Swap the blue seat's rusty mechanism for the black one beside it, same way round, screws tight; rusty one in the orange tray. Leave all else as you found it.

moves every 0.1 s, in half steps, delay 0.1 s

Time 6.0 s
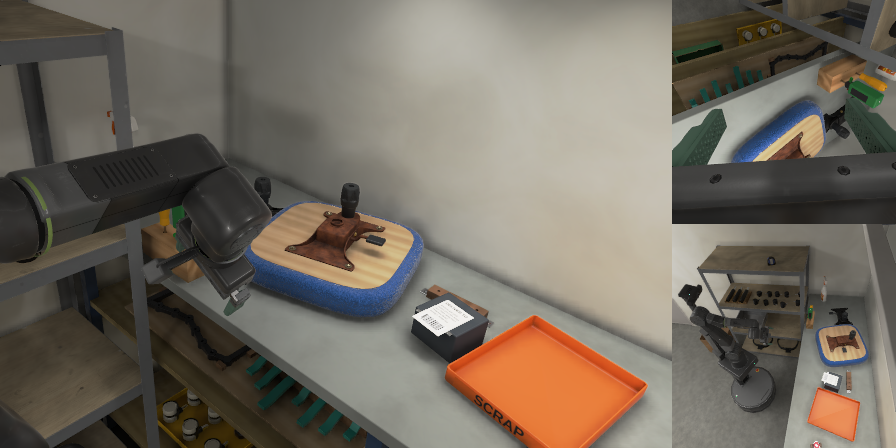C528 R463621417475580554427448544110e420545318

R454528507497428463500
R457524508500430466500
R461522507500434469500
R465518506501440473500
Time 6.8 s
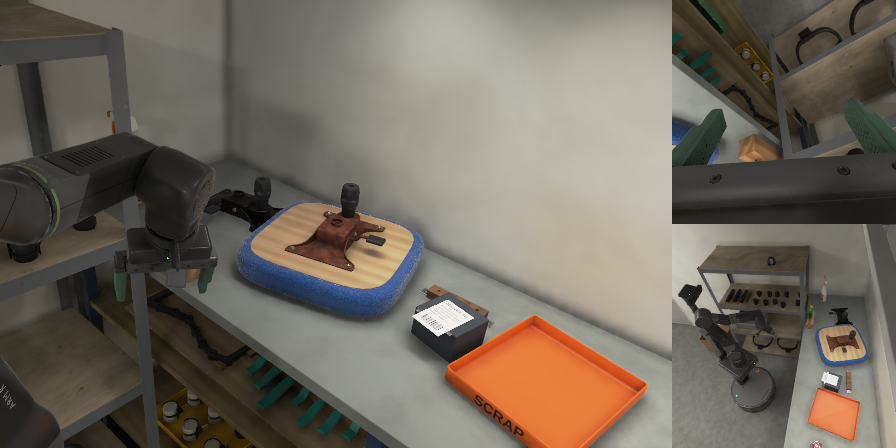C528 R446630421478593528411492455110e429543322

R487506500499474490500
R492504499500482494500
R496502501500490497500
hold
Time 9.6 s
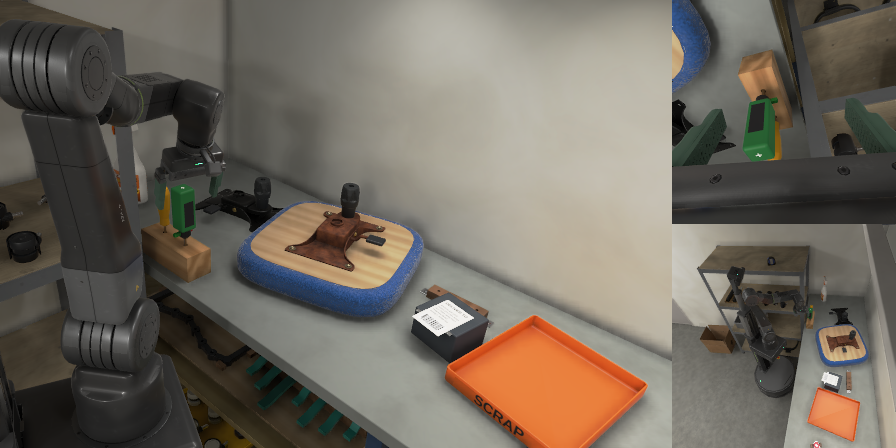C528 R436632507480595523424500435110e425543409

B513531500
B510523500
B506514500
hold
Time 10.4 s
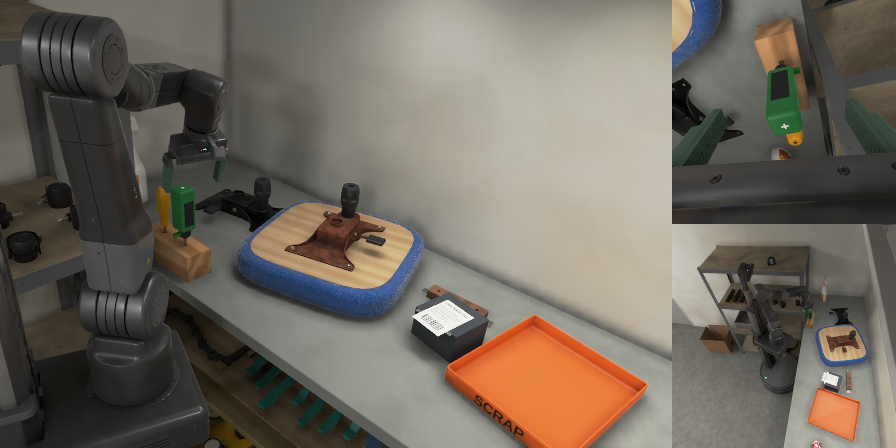C528 R434632523480595523424500435110e423543426

hold
hold
R498506504499498498468
R496516508496494495500
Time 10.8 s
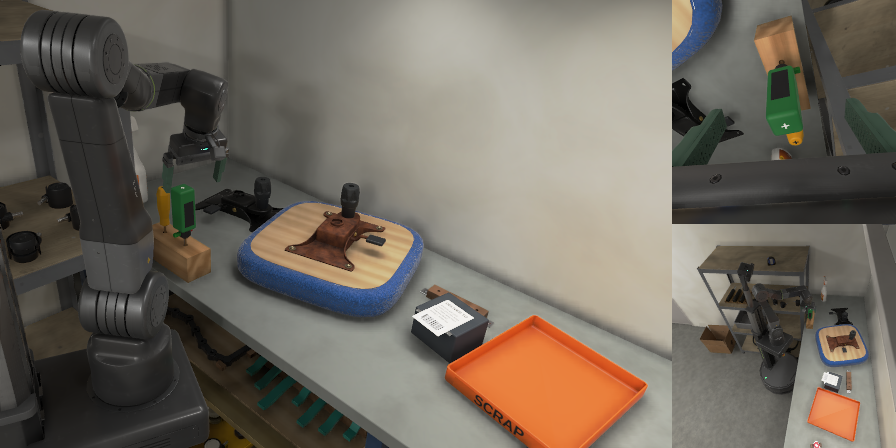C528 R434632524480595523424500435110e424543426

R493528516491488492500
R488540523489484491500
R482554531490484488500
R479560531491486489500
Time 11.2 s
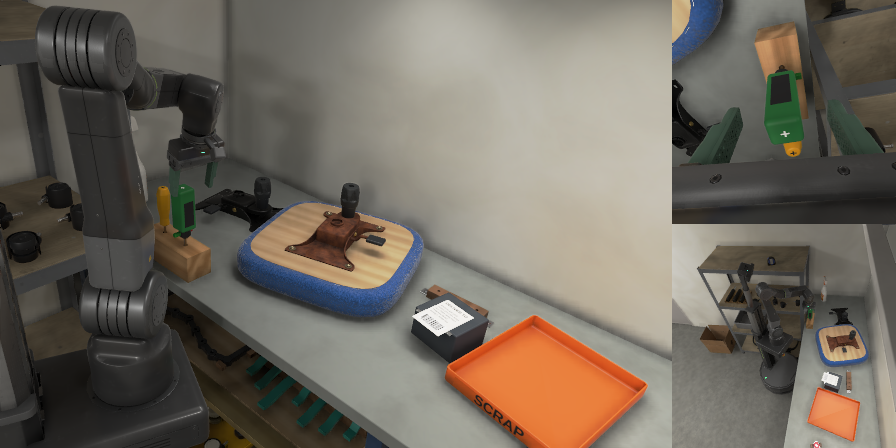C528 R432638527483597516429500429078e424543435

R476562528494492492500
R478562524497496497500
R480554517
R486540512
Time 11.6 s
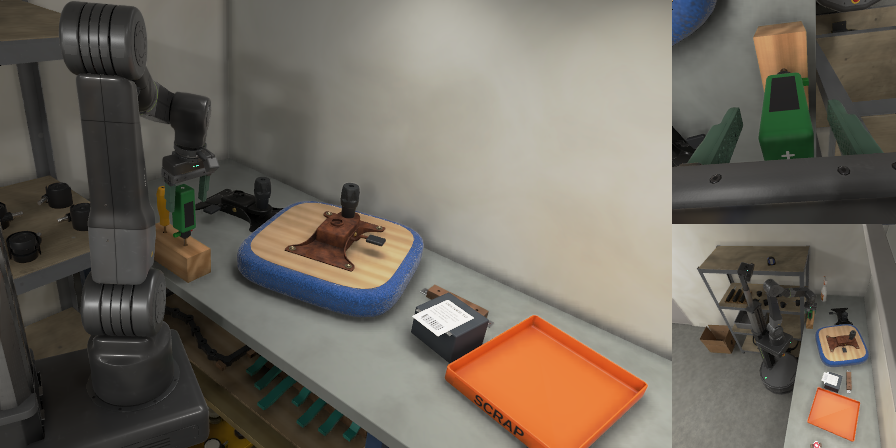C528 R427652534488599510434500424078e424543451

R491524505
R497514500
R502506499
hold
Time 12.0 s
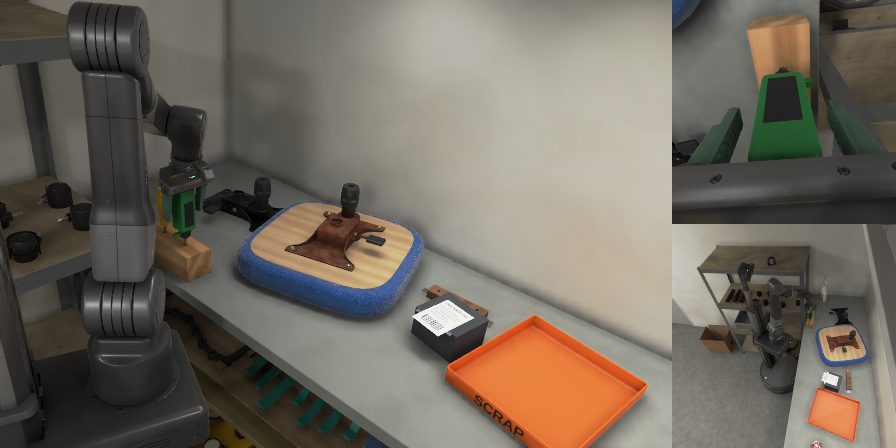C528 R425658536488599510435500424078e423544456

hold
R500498497500500500460
R500498497500500500460
R502500499500500500460
R502500499
R502500499500500500460
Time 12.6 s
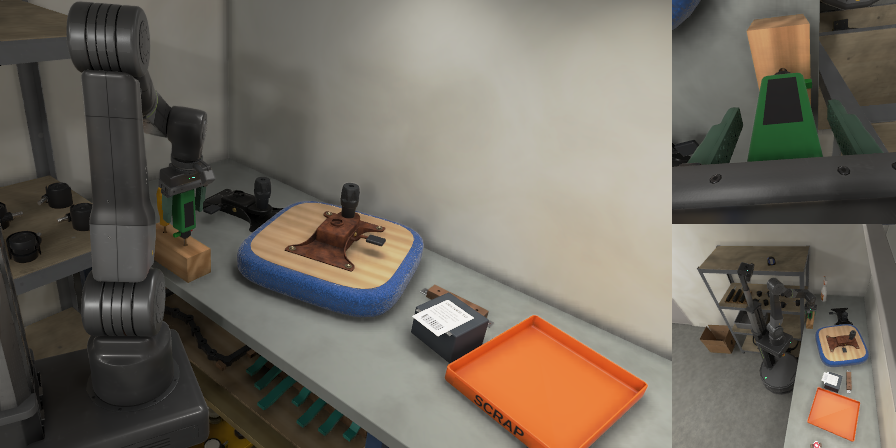C528 R425658536488599510435500424072e423544457

R500498497500500500460
R500498497500500500490
R502498499500500500490
R502498499500500500490
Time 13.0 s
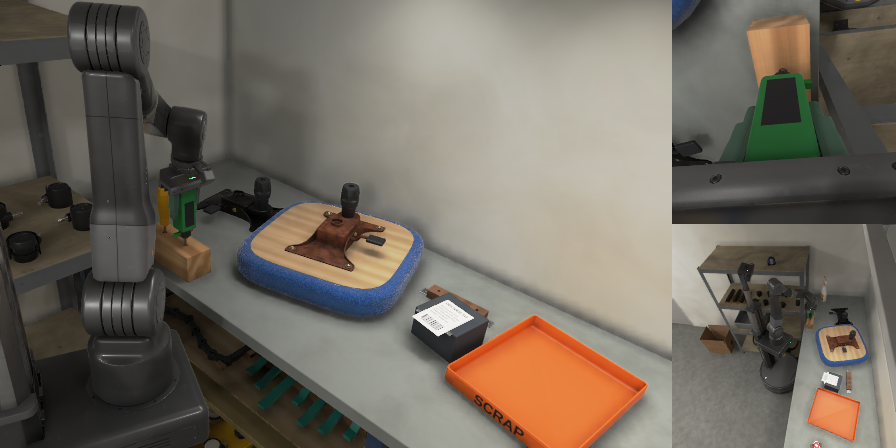C528 R425658536488599510435500424042e423544457

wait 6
R500498497
hold
hold
hold
R502488499
R502476499
R500460497
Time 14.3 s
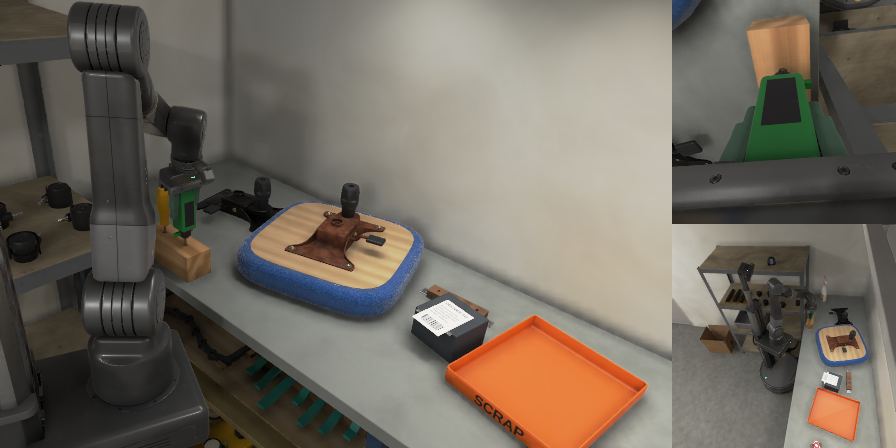C528 R425658536488599510435500424042e423544456

R500444497
R500434497
R503436497
R506448498
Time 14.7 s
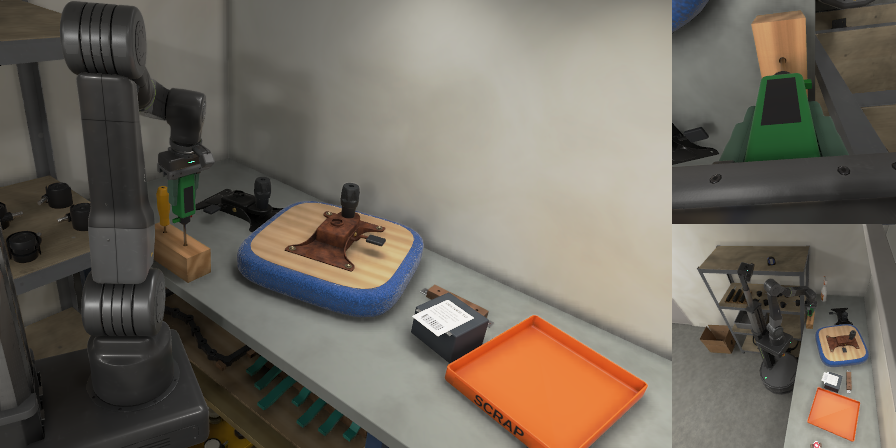C528 R425647536488599510434500424042e424543449

R510462497501502502500
R526472491503510503500
R548480483504518505500
R570486475507526505500
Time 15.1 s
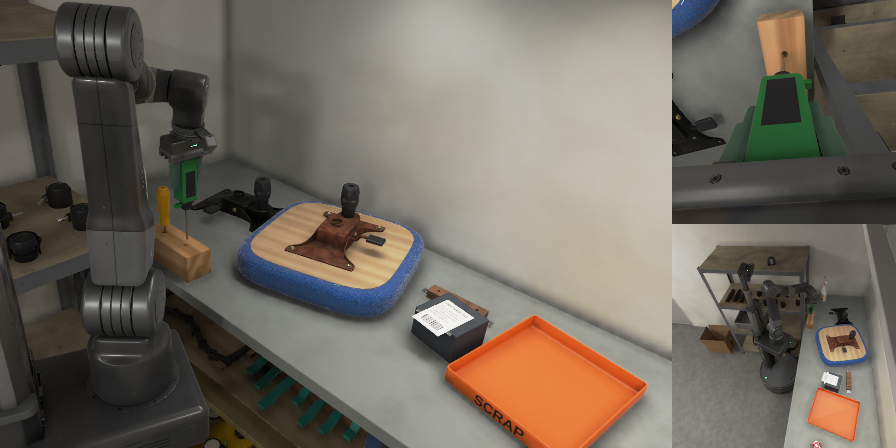C528 R428638535488599511432500427042e424543444

R588488468507532505500
R597490466508536506500
R599492466510538505500
R601492467508538504500
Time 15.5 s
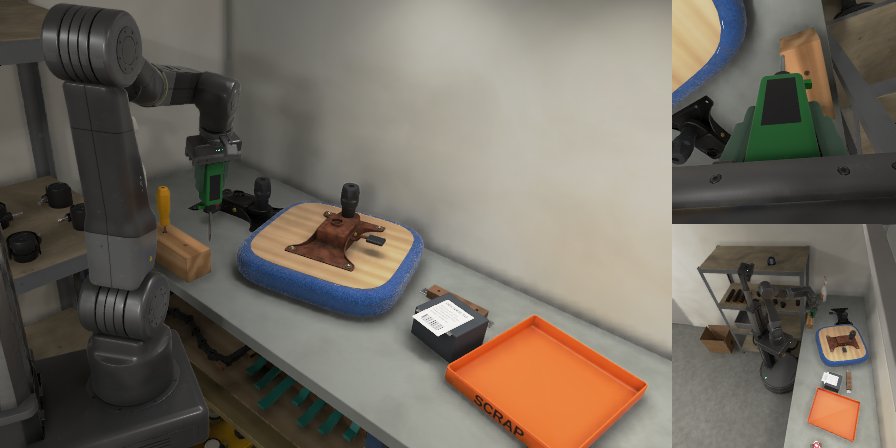C528 R445636529486597520417500444042e424542437

R601490467508536504500
R601490467510536502500
R602490466511538501500
R602492466511538501500
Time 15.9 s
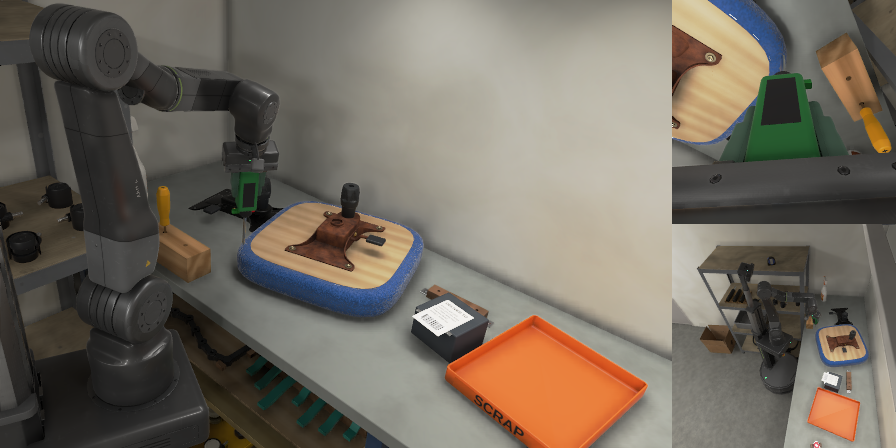C528 R467634522490595530405500469042e422543435

R601492467510536502500
R595492470508534501500
R585492473507530499500
R561492480507524499500
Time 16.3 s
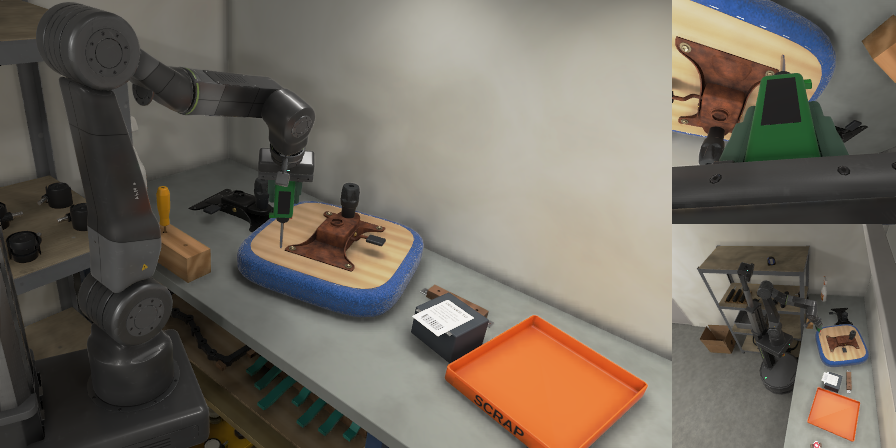C528 R488632515498592539400499495042e423542438

R539496488504516499500
R519498495
hold
hold
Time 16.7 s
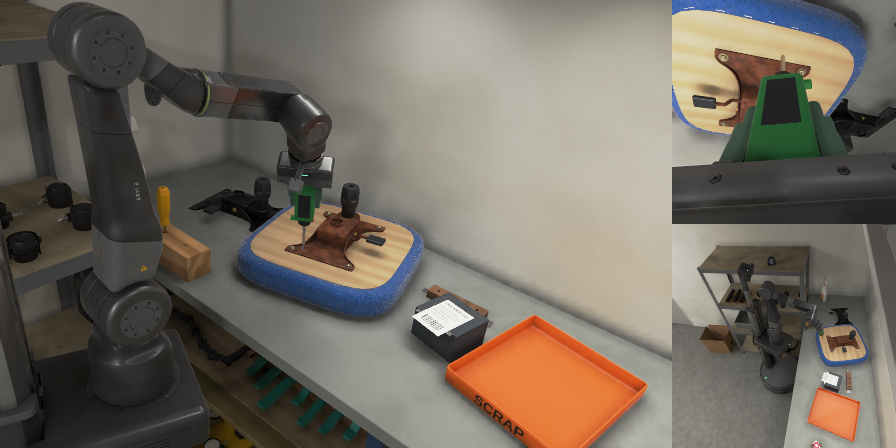C528 R498632512503591542400500508042e425542439

hold
R499498498
hold
R497500500
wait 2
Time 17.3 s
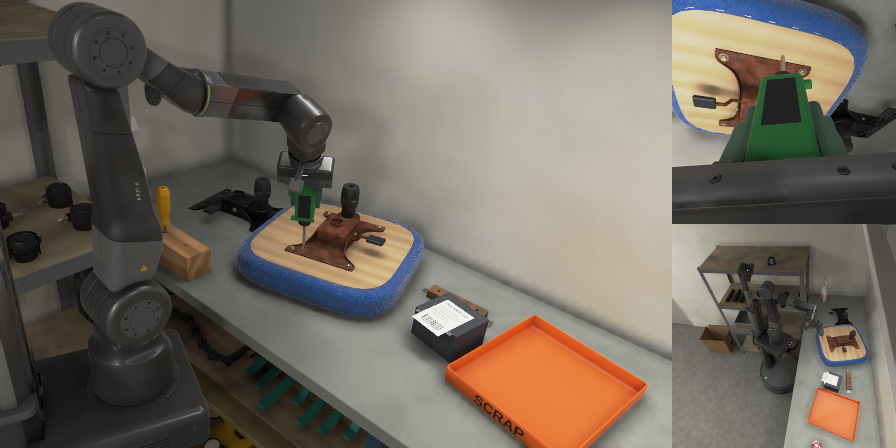C528 R498632512503591542400500507042e425542439

hold
R508498504498504501500
R522500510496508501500
R541502518490514501500
R558504525484520503500
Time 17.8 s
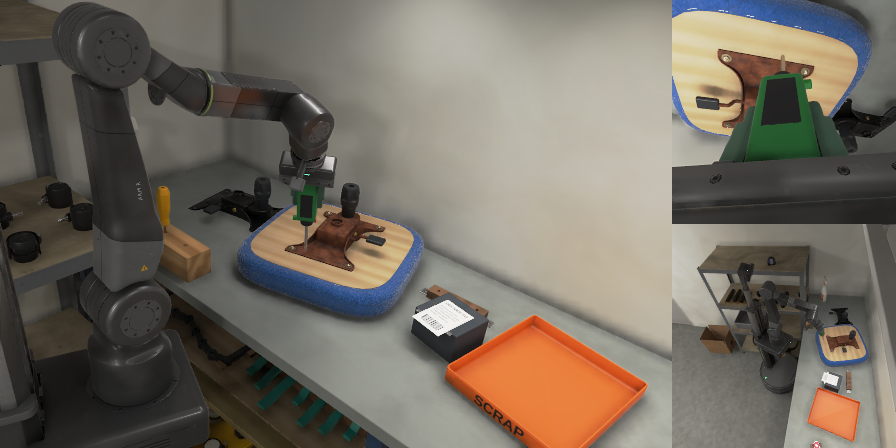C528 R500632513504591540401500510042e426542441

R571506534481524503500
R578508536480528504500
R574508535481528505500
R565512531483524504500
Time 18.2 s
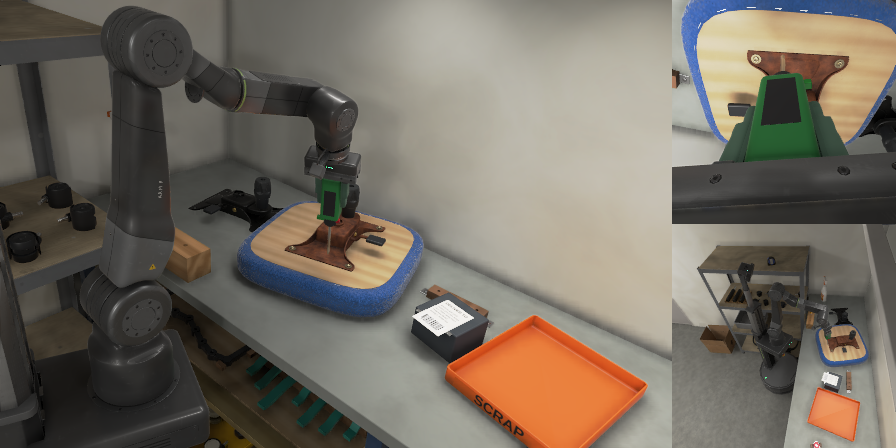C528 R515633519507596526404500528042e439544454

R549516524487518503500
R531520515493512504500
R514516504496506501500
R504510499
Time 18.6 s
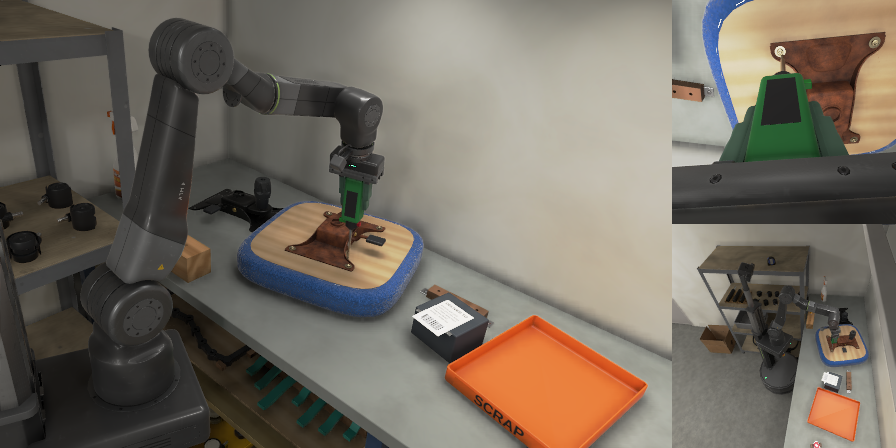C528 R526637525506599515409500541042e451549466

R499504498
hold
R497498497
hold
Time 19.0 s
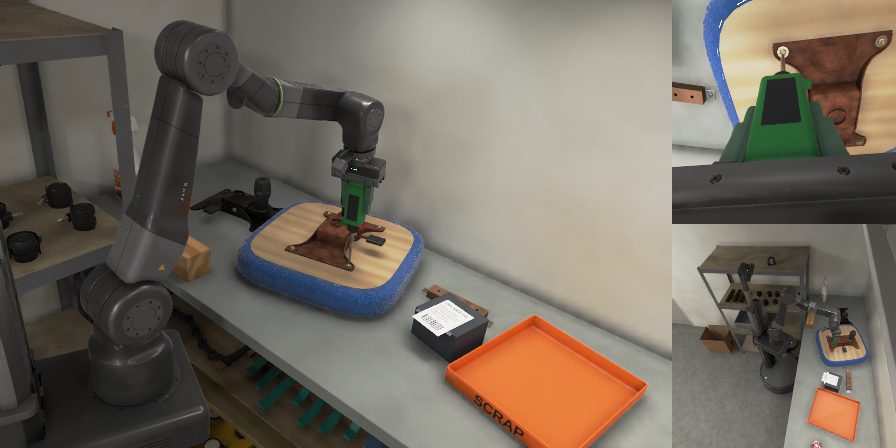C528 R527639525507599514409500542042e452550467

hold
hold
hold
R497496497
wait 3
R497500497
R497502497
R497510497
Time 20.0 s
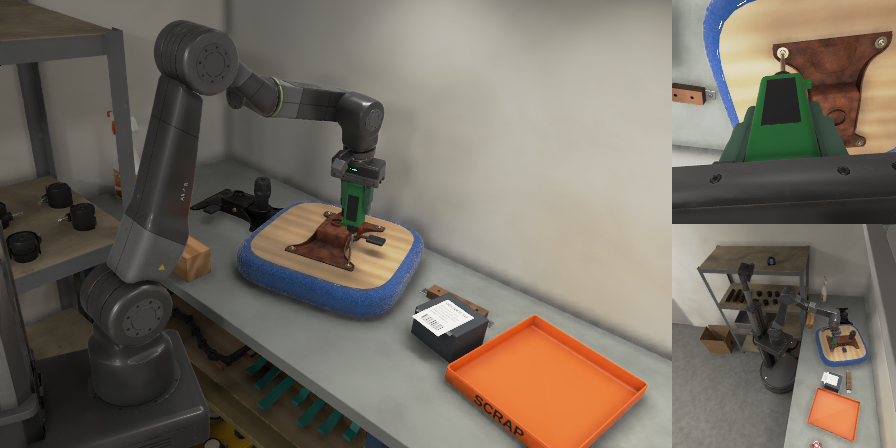C528 R527640525507599514409500542042e451550467

R499516498
R499516498
R499518498
R499520498
